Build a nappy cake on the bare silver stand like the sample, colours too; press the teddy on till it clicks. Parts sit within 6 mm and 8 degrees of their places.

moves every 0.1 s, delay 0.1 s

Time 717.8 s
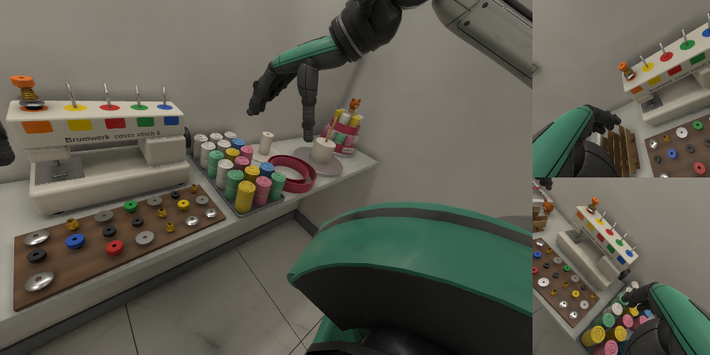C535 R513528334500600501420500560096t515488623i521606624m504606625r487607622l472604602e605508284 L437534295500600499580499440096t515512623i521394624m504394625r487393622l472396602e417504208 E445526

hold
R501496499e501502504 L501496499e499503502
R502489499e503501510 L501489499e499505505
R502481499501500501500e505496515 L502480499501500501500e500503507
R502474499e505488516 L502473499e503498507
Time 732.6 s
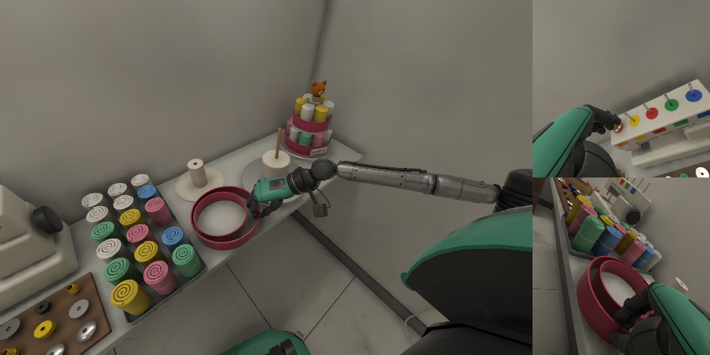C546 R503621329478597500403478500000t515541624i523553625m506553625r490540565l478539558e607554292 L376544253500600500581500442096t515512623i521394624m504394625r487393622l472396602e389535163 E476539

R500480500r500500497
R500465500l500500498
R500452499r500500497l500500498
R500446499
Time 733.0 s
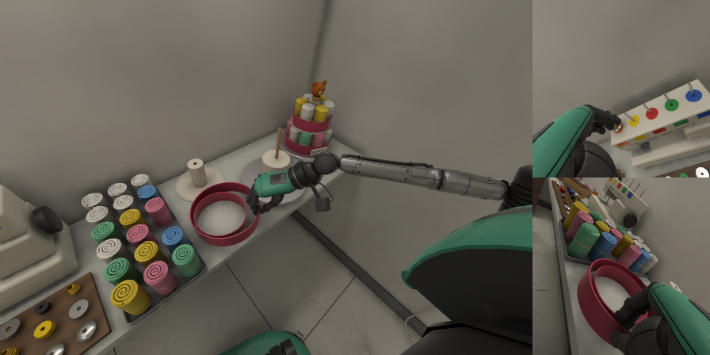C546 R503614329477597500403477500000t515541623i523553625m507553625r490540561l479540555e608552292 L376544253500600500581500442096t515512623i521394624m504394625r487393622l472396602e389535163 E476539

R500443499r500501497l500501498
R502444501
R505445505
R512450512500499500500t502518493r500501498l500501498
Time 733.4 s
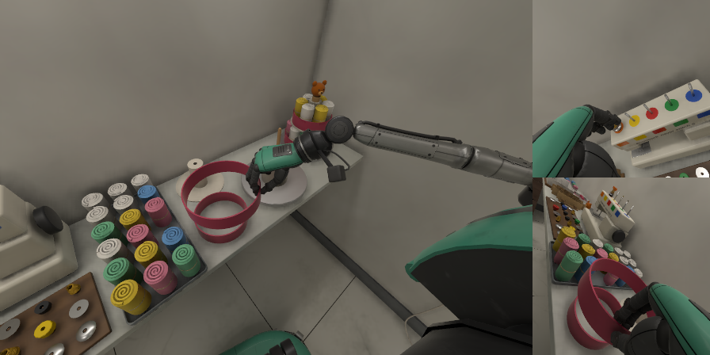C546 R503591329478597500403478501000t515541623i523553625m507553625r490540558l478541553e610544291 L376544253500600500581500442096t515512623i521394624m504394625r487393622l472396602e389535163 E476539

R521457522
R528463529
R531466532m499489495r500502499
R532467533e499494502
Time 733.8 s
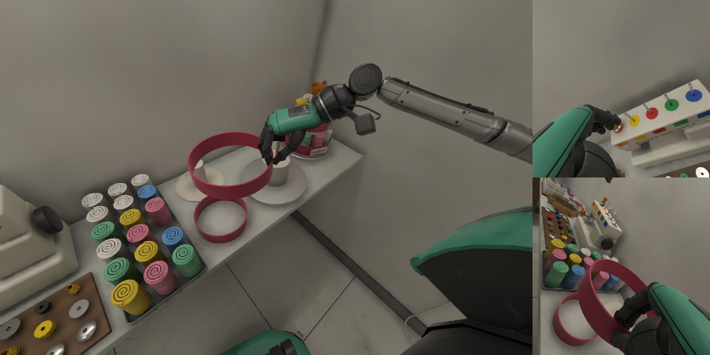C546 R510573337478597500403478500000t515541624i523553625m507553625r490541556l478542551e611540290 L376544253500600500581500442096t515512623i521394624m504394625r487393622l472396602e389535163 E476539

R532468533e497494505
R533470535e494499508
R534476538
R533487540501500500500
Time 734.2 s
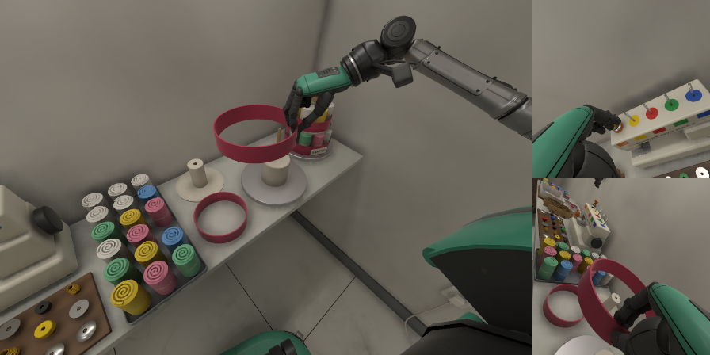C546 R524560351477597500403477500000t515541624i523553625m508553625r490543556l478542551e610538292 L376544253500600500581500442096t515512623i521394624m504394625r487393622l472396602e389535163 E476539

R532504541
R525523534
R515540522
R507552510
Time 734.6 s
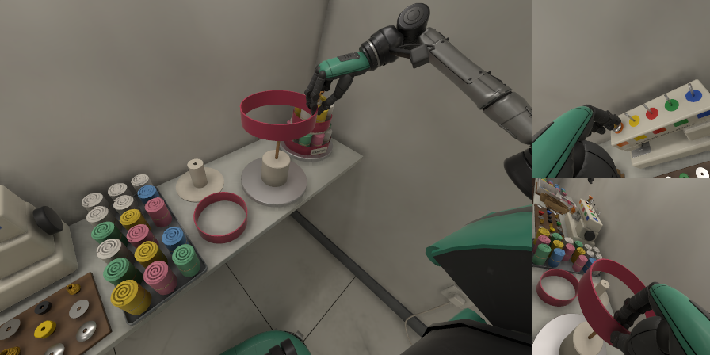C546 R536561366477597500403477500000t515541624i523553625m508553625r490543556l478542551e605541297 L376544253500600500581500442096t515512623i521394624m504394625r487393622l472396602e389535163 E476539

R502556503
R500556501t501518492i499492497m497489493
R499556501
R500556501500501501500e498511499
